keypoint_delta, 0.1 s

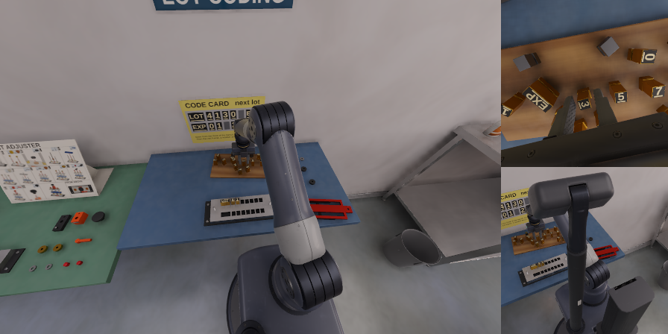R -35 671 593, -1 100 0, 99 1 11, 30. Base. Head -6 50. Camera 713, 0 77 64, 100 0 0

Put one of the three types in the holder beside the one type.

R499503500501500500501500500 B500500500
